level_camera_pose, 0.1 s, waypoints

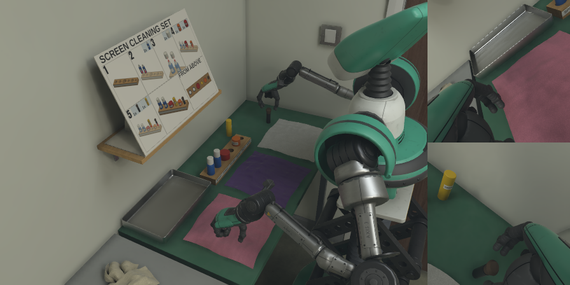R 198 937 1603, 1 100 -1, -86 1 50, 46, tips 15 16 125, 24 78 125, 7 78 125, -10 40 66, -22 39 60. L 1 943 850, 1 100 0, 87 -1 -49, 47, tips 15 -16 124, 24 -77 125, 7 -78 125, -10 -40 66, -22 -39 60. Base. Camera 1029, -3 57 82, 100 5 0
R550734651501600499414501550046t500500500i500500500m500500500r500500500l500500500 L500736463501600500587499451047t500500500i500500500m500500500r500500500l500500500 B500500500

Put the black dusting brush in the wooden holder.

R550738651501600500414501550047t500500499 L500736463501600500587499451046i500499500m500501500l500500499
